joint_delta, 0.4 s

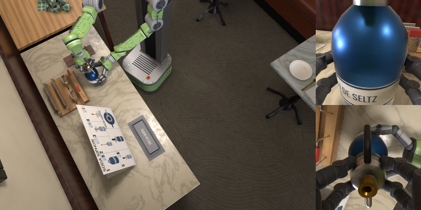R joints -24 33 30 39 134 128 -20, 600 35 1009, 1 0 -100, -100 3 -1, 29, tips 19 -23 145, 18 22 145, -18 21 145, -18 -22 145. L joints -25 1 -7 74 48 22 35, 595 35 887, 97 -16 -17, -16 -99 0, 82, tips 18 49 147, 18 -49 147, -18 -49 147, -18 50 147. Torso joints 828. Base. Camera 872 798 2180, -27 -20 -94, -60 80 0

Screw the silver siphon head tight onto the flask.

R498529428554481525966485t499529486i500457476m500460478r500541477 L500500500499503500495485t500480499i499536494m499535494r499462494 B500500500
